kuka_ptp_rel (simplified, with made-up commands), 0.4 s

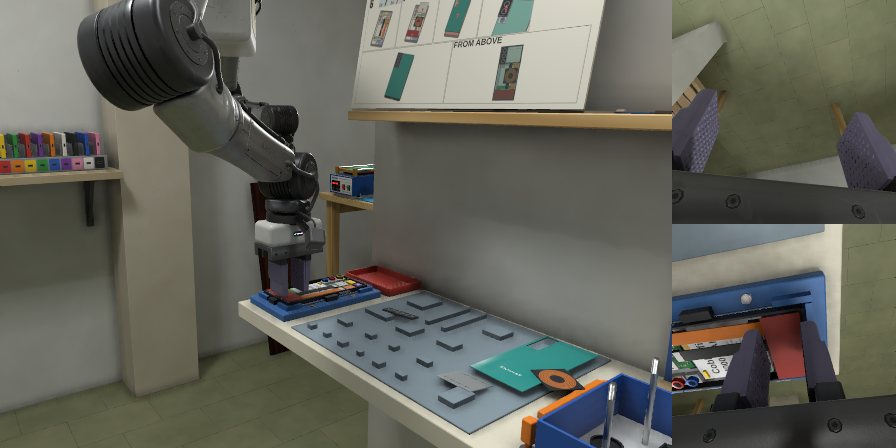R joints -16 59 -51 124 19 -67 -58, 146 -295 41, 0 -1 -100, -86 -51 0, 27. L joints -19 52 -45 138 17 -86 62, 140 235 114, 0 0 -100, 0 100 0, 94. Torso joints 527. Base. Camera 122 -1128 314, 11 97 -21, 99 -11 1

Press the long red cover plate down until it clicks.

R: PTP_REL {A1 -0.08, A2 -2.02, A3 -0.84, A4 -1.60, A5 -0.99, A6 0.63, A7 0.03}
R: GRIP(0.5)
